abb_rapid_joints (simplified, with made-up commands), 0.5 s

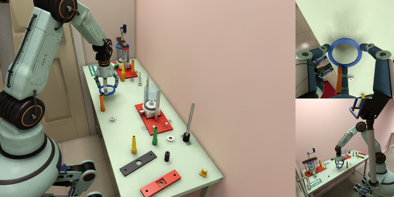R joints -41 19 113 -13 40 97, 324 289 64, 0 0 -100, 69 -72 0, 82, tips 0 -49 146, 44 25 147, -42 24 146. Torso joints 107. Base. Camera 158 -691 741, 31 73 -60, 93 -36 3
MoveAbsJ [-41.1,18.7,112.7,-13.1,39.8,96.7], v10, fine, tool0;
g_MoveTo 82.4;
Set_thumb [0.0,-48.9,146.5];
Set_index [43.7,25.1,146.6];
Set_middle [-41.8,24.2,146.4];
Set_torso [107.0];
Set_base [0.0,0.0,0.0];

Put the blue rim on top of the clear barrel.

MoveAbsJ [-35.2,9.0,106.7,-9.1,54.2,90.5], v300, fine, tool0;
g_MoveTo 67.5;
Set_thumb [0.0,-35.4,144.8];
Set_index [26.2,15.2,143.8];
Set_middle [-25.2,14.3,143.1];
Set_base [0.2,0.0,0.0];
